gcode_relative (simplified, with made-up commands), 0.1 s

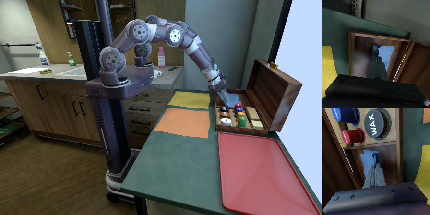R 594 85 46, 55 -2 -84, -84 2 -55, 3. L 600 256 43, 54 -2 -84, 84 -2 54, 2. Base. Camera 453 -807 431, -25 86 -45, 97 26 -4

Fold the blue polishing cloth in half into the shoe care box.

T1 G91 G1 X-2.7 Y0.1 Z-2.6 A0.0 B0.0 C0.0 S5.4
T2 G91 G1 X-2.8 Y0.3 Z-3.5 A0.0 B0.0 C0.0 S0.0
